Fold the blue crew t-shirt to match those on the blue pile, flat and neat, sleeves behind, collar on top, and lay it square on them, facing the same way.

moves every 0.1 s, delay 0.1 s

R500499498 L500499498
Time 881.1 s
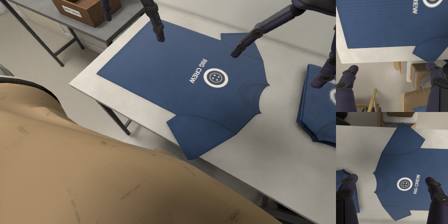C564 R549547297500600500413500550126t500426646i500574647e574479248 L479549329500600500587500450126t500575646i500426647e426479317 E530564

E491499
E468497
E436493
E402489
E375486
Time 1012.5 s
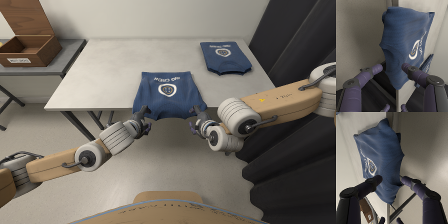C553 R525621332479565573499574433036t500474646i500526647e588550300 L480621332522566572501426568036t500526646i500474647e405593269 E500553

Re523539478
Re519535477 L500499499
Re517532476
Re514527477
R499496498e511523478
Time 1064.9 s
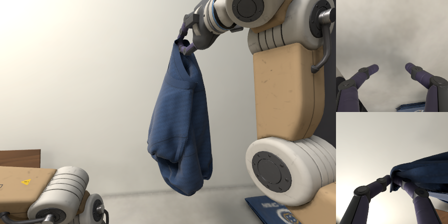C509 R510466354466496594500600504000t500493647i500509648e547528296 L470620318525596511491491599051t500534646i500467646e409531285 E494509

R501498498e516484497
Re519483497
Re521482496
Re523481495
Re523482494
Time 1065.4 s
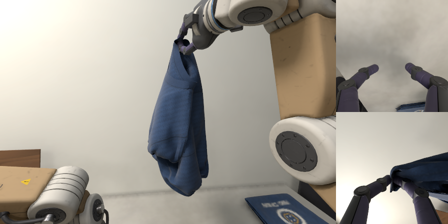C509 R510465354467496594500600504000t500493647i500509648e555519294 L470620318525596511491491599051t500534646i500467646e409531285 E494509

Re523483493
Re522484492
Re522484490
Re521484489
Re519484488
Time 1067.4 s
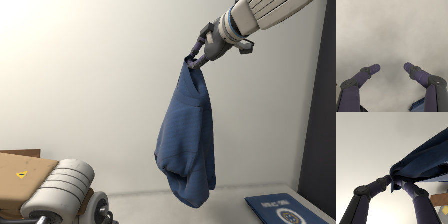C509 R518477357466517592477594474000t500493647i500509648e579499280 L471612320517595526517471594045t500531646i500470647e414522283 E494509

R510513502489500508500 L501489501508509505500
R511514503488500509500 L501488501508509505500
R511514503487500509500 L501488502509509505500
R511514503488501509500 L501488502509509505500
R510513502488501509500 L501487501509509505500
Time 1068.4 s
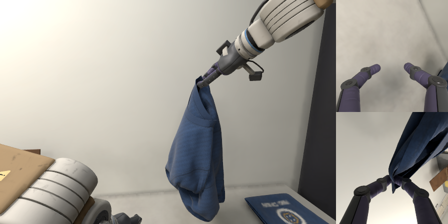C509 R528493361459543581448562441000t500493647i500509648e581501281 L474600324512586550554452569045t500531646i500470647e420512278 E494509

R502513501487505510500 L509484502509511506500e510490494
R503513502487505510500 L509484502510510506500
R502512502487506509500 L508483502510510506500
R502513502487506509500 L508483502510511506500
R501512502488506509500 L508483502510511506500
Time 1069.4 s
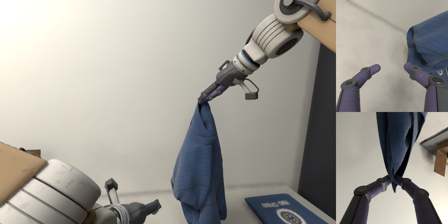C509 R531509365454563563422506438000t500493647i500509648e570498280 L484582328521566573584450521045t500531646i500470647e427503272 E494509

R501510500489507508500e488505504 L508485502509509505500
R501507498490508508500 L509486502507508504500
R500506498490509507500 L509487501507508504500
R500505498490509507500 L508488501507507504500
R499504497491509506500 L508488501506507503500
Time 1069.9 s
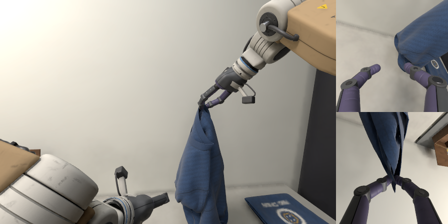C509 R532514366454568557414483451000t500493647i500509648e565499281 L489575330527557578590457500045t500531646i500470647e427501270 E494509

R499503498491509506500 L508488501506506503500
R499503498491509506500 L508488500506506503500
R500503498492508506500 L508489500506506503500
R500503498492508506500 L507489501506506503500
R499503498492508506500 L507489501505506503500
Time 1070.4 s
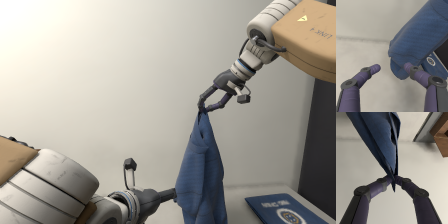C509 R532516366455571553411467468000t500493647i500509648e562500281 L494570331533551580592462486045t500531646i500470647e428500269 E494509

R499503498492508506500 L507489500505506503500
R499503498493508506500 L507490500505506503500
R500503497493507505500 L507491500505505503500
R500502497493506505500 L506491500505505503500
R500502498494506504500 L506491500504505502500
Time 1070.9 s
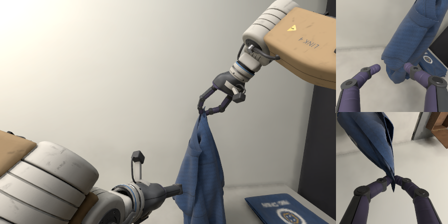C509 R532518366454574549412455486000t500493647i500509648e561501282 L498565332538545581592470474045t500531646i500470647e427500269 E494509

R499502498494506504500e503501502 L506491500504504502500e498500500
R499502498494506504500 L505492500504504502500e499500500
R500502498495506504500 L505493500504504502500e497501501
R500501498497504503500 L503495500e497502502
L500497499501501500500e498502502
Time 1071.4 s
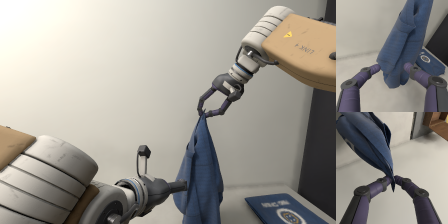C509 R532520366454576546415447502000t500493647i500509648e562502283 L501561333543541581590476464045t500531646i500470647e426500268 E494509

hold
hold
R499499497
hold
hold
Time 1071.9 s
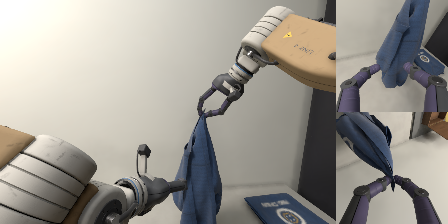C509 R532520366454576545415447503000t500493647i500509648e562502283 L501560333543540581590476464045t500531646i500470647e426500268 E494509

L499499498
hold
L499499499
L499499499
hold
hold
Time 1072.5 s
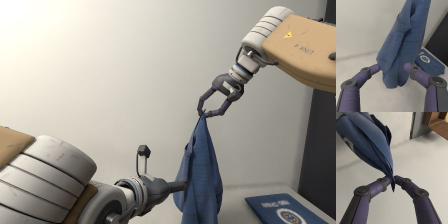C509 R532520366454576545415447503000t500493647i500509648e562502283 L501561333543540581590476464045t500531646i500470647e426500268 E494509

hold
hold
hold
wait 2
R500499497499502501500 L501499500501500500500t500497499i500504499
R500499496498505502500e502499499 L502500503t500491498i500512497
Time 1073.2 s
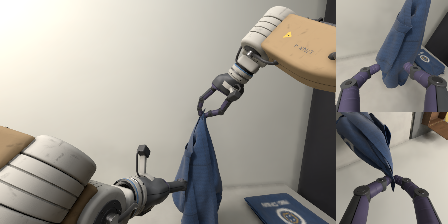C509 R532520366454576545415447503000t500493647i500509648e562502283 L501561333543540581590476464045t500531646i500470647e426500268 E494509

R500499496498507503500e504497498 L502500504502500501500t500496499i500505499
R500499496498507503500e503498498 L502500505503500501500t500501501i500498501
R500499496497508503500 L503500505503499500500
R499499496497509503500 L503500506503499500500i500496501
R499499496497509504500 L503500507503500500500
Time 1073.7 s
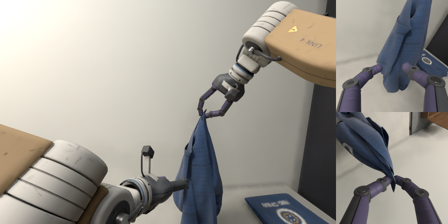C509 R532520366455576547419443515000t500493647i500509648e563501282 L502561336542538582591479463037t500528646i500474646e428501270 E494509

R499499496497510504500e501499499 L503501507503500501500
R499499495497510504500e504497498 L503500507503499500500
R500499495497510504500e502498499 L504500507504499500500
R500499495496510504500e501499499 L504501507
R499500496496510504500e503499499 L503500507503500501500
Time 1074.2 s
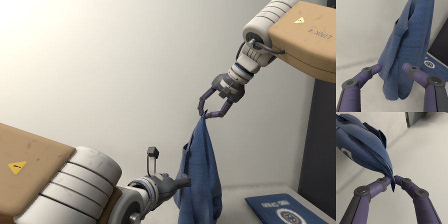C509 R532520365459576551429438534000t500493647i500509648e563499281 L505562342541533585591482463039t500528646i500472646e431504273 E494509

R499499496497510504500e505498498 L502500507503499501500
R499499495497509504500e505498498 L503500506504499500500
R500498495497508503500e503499499 L503501505
R500498496498508503500 L503500505503500500500
R499499497498507503500 L502500505
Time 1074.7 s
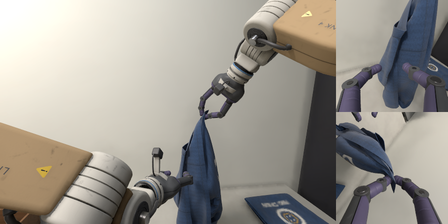C509 R532520364463576553440437549000t500493647i500509648e565498279 L506563346540529587592484463039t500528646i500472646e434507275 E494509

R499500497498506503500 L501500504502500501500
Re501501500 L500499501
L500498499501500500500
L500498498
hold
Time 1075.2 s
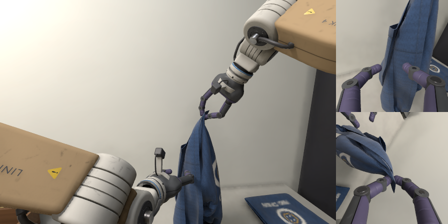C509 R532520364464576554445436554000t500493647i500509648e566497278 L507563348540527588592486463039t500528646i500472646e436508275 E494509

hold
hold
R498499497
hold
R498499497
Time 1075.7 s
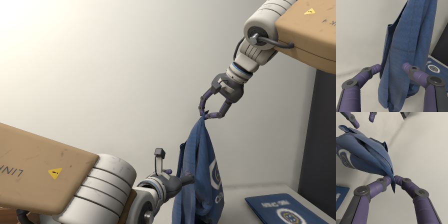C509 R532520364464576554445436554000t500493647i500509648e566497278 L507563348540527588592486463039t500528646i500472646e436508275 E494509

hold
hold
hold
hold
hold
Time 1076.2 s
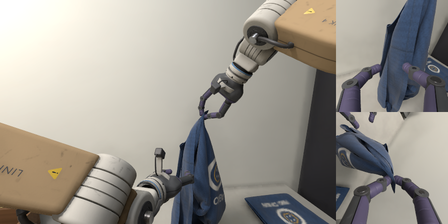C509 R531520363464576554445436554000t500493647i500509648e566497278 L507563348540527588592486463039t500528646i500472646e436508276 E494509

hold
hold
hold
hold
hold
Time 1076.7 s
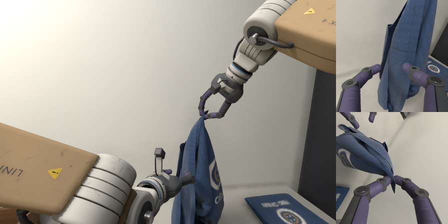C509 R531520363464576554445436554000t500493647i500509648e566497278 L507563348540527588592486463039t500528646i500472646e436508276 E494509

hold
hold
hold
hold
hold
hold
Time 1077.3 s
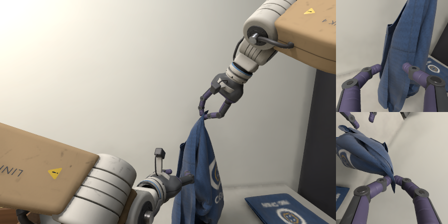C509 R531520363464576554445436554000t500493647i500509648e566497278 L507563348540527588592486463039t500528646i500472646e436508276 E494509

hold
hold
hold
hold
hold
L499499503500502499500t500496499i500504499
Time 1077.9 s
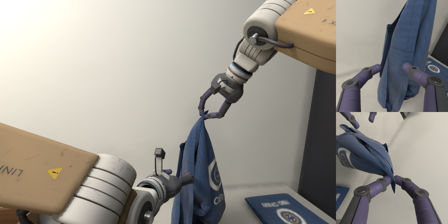C509 R531520363464576554445436554000t500493647i500509648e566497278 L507563348540527588592486463039t500528646i500472646e436508276 E494509

L498500508500504498500t500486496i500519495
L496500512500506498500t500495499i500507499
R499499498500501500500 L496499514500508498500t500486495i500520493
L497499515500509497500t500505502i500493503
L497499516501508497500
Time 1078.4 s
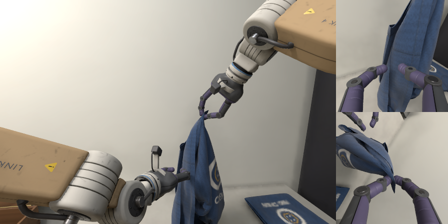C509 R531520364464576554445436554000t500493647i500509648e566497278 L507564352546527585589484457019t500519644i500484644e429510278 E494509

L498499516501506498500e483520512
L499499516
L500498515
L501498514i500499500
L501498513
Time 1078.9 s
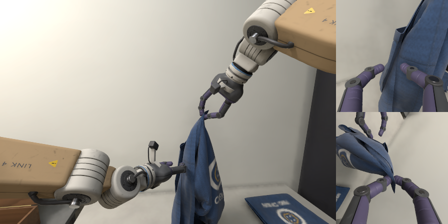C509 R531520363464576554446436554000t500493647i500509648e566497278 L507564362554525580584481449030t500524646i500477647e424517282 E494509

L500499512
L500499511
L500498509
L500498504
hold
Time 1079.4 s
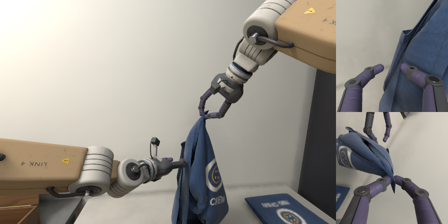C509 R531520363464576554446436554000t500493647i500509648e566497278 L507564369555525580584481449031t500524646i500477647e426520284 E494509

hold
hold
hold
hold
hold
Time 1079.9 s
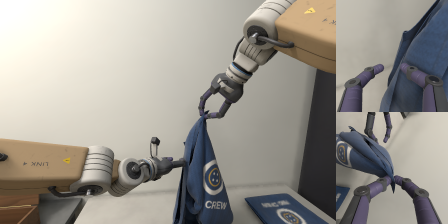C509 R531520363464576554446436554000t500493647i500509648e566497278 L507564369555525580584481449031t500524646i500477647e426521284 E494509

hold
hold
hold
hold
hold
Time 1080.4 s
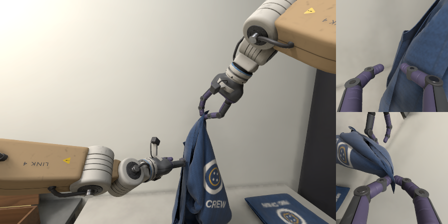C509 R531520363464576554446436554000t500493647i500509648e566497278 L507564369555525580584481449031t500524646i500477647e426521284 E494509

hold
hold
hold
hold
hold
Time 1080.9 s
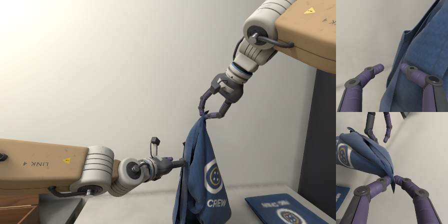C509 R531520363464576554446436554000t500493647i500509648e566497278 L507564369555525580584481449031t500524646i500477647e426521284 E494509

hold
hold
hold
hold
hold
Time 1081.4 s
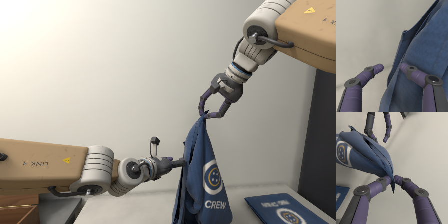C509 R531520363464576554446436554000t500493647i500509648e566497278 L507564369555525580584481449031t500524646i500477647e426521284 E494509

hold
hold
hold
hold
hold
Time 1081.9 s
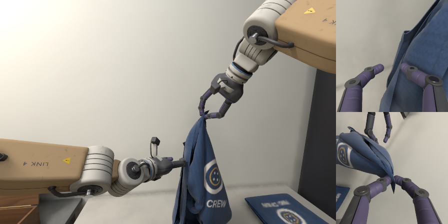C509 R531520363464576554446436554000t500493647i500509648e566497278 L507564369555525580584481449031t500524646i500477647e426521284 E494509

hold
R499499497500497500500 L500499500499503498500
R499499497501495500500 L500499502499506497500e491514506
R499500497501493500500 L500500504499509497500
R499500497500492500500 L500499504499510496500e489519507
